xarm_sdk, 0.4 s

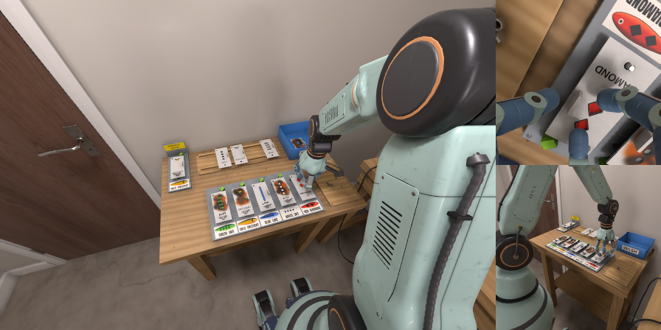R 380 -142 45, -1 -5 -100, -2 100 -5, 36, tips 0 -27 146, 22 13 146, -22 13 146. Base. Head -16 50. Camera 49 189 621, 62 -18 -77, -28 -96 0
arm.set_servo_cartesian([380.0, -141.6, 44.5, -177.2, -0.7, -178.8])
arm.set_gripper_position(218)
arm.move_thumb(0.0, -26.8, 146.5)
arm.move_index(22.5, 13.2, 146.1)
arm.move_middle(-22.2, 13.0, 146.2)
base.move(0.0, 0.0, 0.0)
head.move(-16.0, 50.0)

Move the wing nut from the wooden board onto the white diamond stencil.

arm.set_servo_cartesian([380.9, -142.1, 64.6, -179.9, 0.2, -178.8])
arm.move_thumb(0.0, -26.0, 146.3)
arm.move_index(22.7, 13.6, 146.1)
arm.move_middle(-22.3, 13.4, 146.2)
base.move(-0.1, 0.1, 0.0)
head.move(-16.1, 49.9)
